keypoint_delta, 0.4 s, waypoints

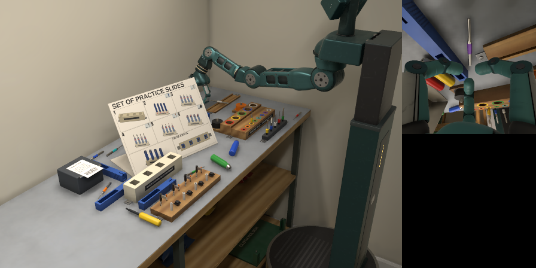R -5 867 1995, 12 97 -21, 99 -12 1, 23, tips 0 -20 137, 17 10 137, -17 10 137. Base. Camera 922, -1 46 89, 100 2 0

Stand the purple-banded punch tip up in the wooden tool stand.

R500501500509499500492501500t500511507i492495502m493504507 B499500500
